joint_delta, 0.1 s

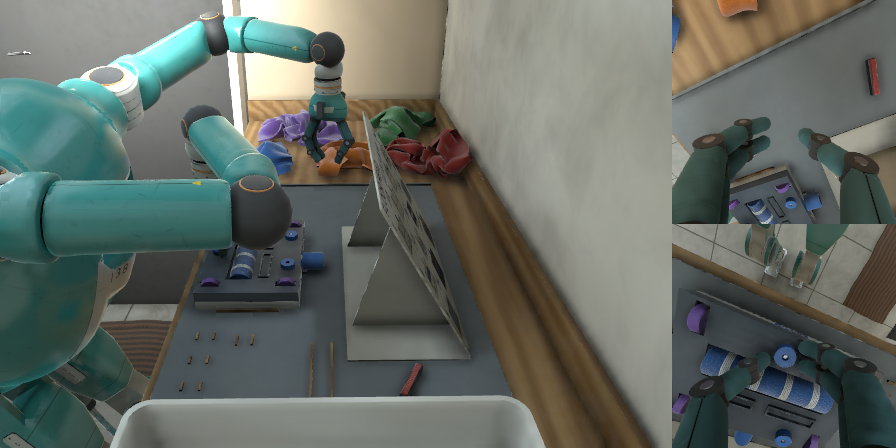R joints 110 19 -71 115 87 -95 3, 285 88 65, 0 0 -100, -44 90 0, 31, tips 0 -24 145, 12 24 146, -12 24 147. L joints 108 91 -78 102 -77 87 8, 497 360 134, 0 -1 -100, 89 -45 1, 30, tips 0 24 145, 12 -23 146, -12 -22 146. Torso joints 401. Base. Camera 490 -807 606, 2 87 -49, 100 -2 0

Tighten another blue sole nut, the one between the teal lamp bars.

R510503491498505513209501t500500500i500500500m500500500 L500500500500500500500501t500499500i500500500m500501500 B500500500
